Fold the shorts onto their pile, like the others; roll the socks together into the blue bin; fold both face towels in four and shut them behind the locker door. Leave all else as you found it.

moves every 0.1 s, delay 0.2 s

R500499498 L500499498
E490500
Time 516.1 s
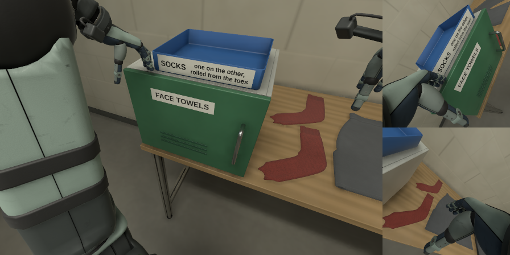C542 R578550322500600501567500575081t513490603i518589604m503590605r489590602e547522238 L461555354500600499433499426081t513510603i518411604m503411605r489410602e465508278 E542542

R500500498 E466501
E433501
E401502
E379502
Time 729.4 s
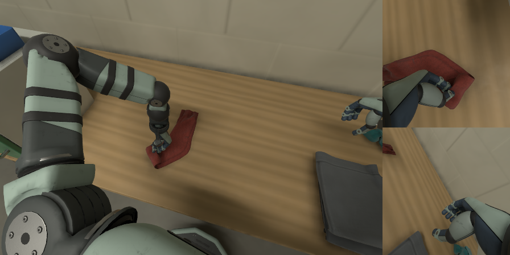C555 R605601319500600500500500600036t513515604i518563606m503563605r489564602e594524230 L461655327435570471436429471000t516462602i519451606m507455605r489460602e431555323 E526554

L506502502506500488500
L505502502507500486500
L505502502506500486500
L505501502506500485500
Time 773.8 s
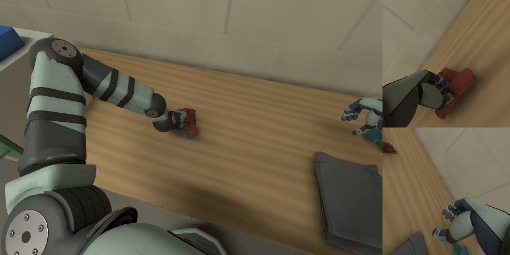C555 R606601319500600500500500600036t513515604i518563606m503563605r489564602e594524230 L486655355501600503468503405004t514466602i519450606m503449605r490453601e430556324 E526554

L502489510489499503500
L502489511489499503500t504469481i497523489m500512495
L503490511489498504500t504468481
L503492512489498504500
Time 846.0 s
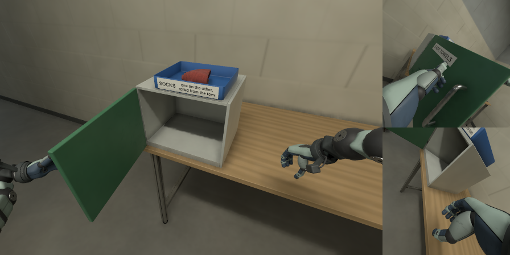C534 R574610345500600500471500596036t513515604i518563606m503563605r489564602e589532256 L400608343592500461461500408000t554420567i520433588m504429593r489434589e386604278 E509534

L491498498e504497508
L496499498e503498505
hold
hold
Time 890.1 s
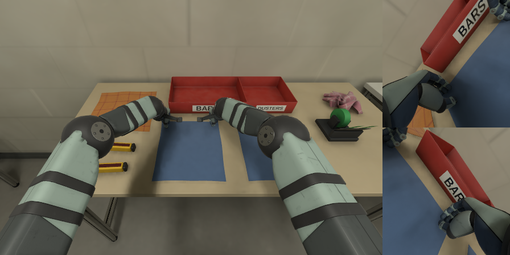C546 R520646391500600500494500600012t513529603i517552604m503556604r490559602e541570303 L469648390500600500496500400020t513476604i517443605m503442605r490441602e446571304 E500546

R500500499500500500500i501506501 L500500499t500505501
Rt499496500 Lt500505501i500499500
Ri500504500 Li500502500m500501500
Li499503500
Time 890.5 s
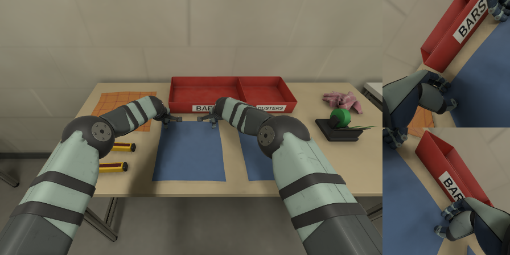C546 R520646392500600500494500600025t513521605i518558605m503559605r490559602e541570303 L469648390500600500496500400027t513479604i518439605m503440605r490441602e446571304 E500546

Rt500501500
Lt500502500i499500500
R501498498 L500498498501500500500t500496500i500503500m500504500r500504500
R501496498501500500500i500500501 L500496497t500495500i500505500m500505500r500505500
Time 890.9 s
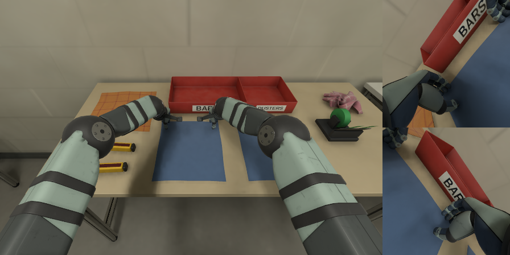C546 R520646391500600500494500600029t512519605i518561605m503559605r490559602e541570303 L469648390500600500496500400027t513481605i517441605m503441605r490441602e446571304 E500546

R501493497i500499500 L499492497502500500500t500495500m500505500r500505500
R501490495502500500500i500497500 L499488495502500500500t500495500i500505500m500505500r500505500
R501487492502500500500 L500485492503500500500t500495500i500505500m500505500r500505500
R501485491503500500500i500498500 L500484490503500500500t500495500i500505500m500505500r500505500
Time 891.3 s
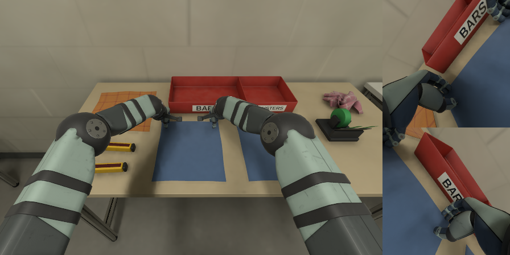C546 R520644391500600501494499600028t512520605i518561606m503559605r490559602e541568302 L469646389500600502496502400018t513477605i517445605m503446605r490446602e444568303 E500546

R501484490503500500500 L500483489503500500500t500495500i500505500m500505500r500505500
R501484488504500500500 L500483488504500500500t500495500i500505500m500505500r500505500
R501483486505500501500 L500483486505500500500t500495500i500506500m500506500r500505500
R501483484505500501500 L499482484505500499500t500495500i500506500m500506500r500505500
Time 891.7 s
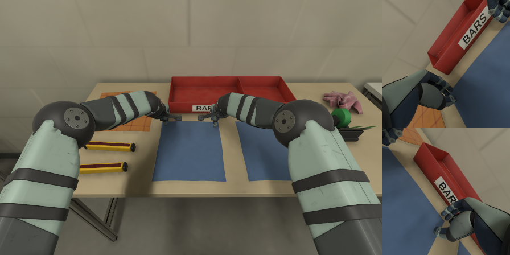C546 R520638387500600506494494600026t512520605i518559606m503559605r490559602e544559301 L469639386500600506496506400007t513471605i517451606m503452606r490452602e440560302 E500546

R500482482505500500500 L500481481505500499500t500495500i500505500r500504500
R501481479506500500500 L500481479506500500500t500494498i500504498m500502499
R501481477506500500500 L500481477506500500500t502482492i499512495m500505497
R501480475505500501500 L500481475505500500500t502481492
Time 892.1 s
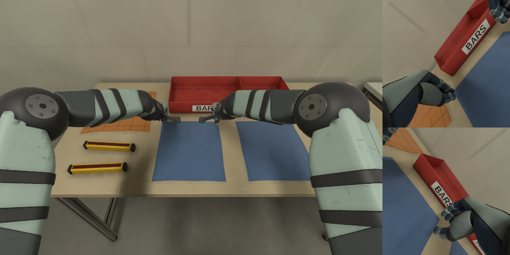C546 R520631381499599514494486599026t512520605i518559606m503559605r490559602e549548297 L469631379501599515496515401000t513466605i517457606m503458606r490457602e434551298 E500546

R500481474505500501500 L500482474505500500500t501490497i500507498m500503499
R501482475505500500500 L500483475505500500500t501498499i501504499m501500500
R501485479504500500500 L500486479504500500500t501499499i501504499
R501488484503500500500 L500489484t501499499i500503499e493494494
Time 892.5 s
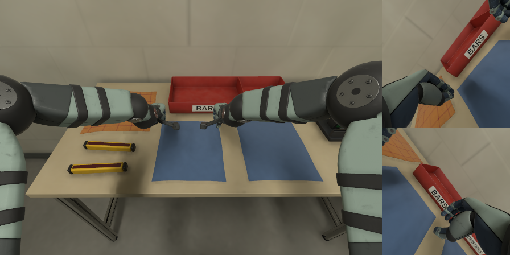C546 R521623371498597522494478597026t512520605i518559606m503559605r490559602e553537291 L469623370501597523496523403000t512462604i518457606m503459605r490458602e428542293 E500546

R500493490 L500494490501500500500t500497499
L500498496
L500499499m500501500
hold
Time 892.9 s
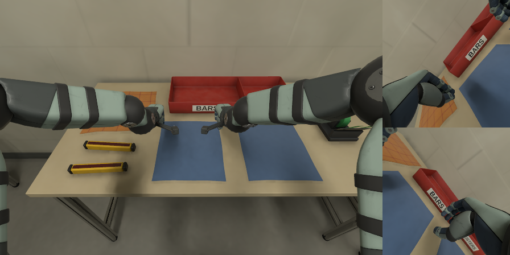C546 R521618365499597526494474596026t512520605i518559606m503559605r490559602e555532287 L469619364501596526496526404000t512465604i518458605m504459605r490458602e425538290 E500546

hold
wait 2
L501499499
hold
hold
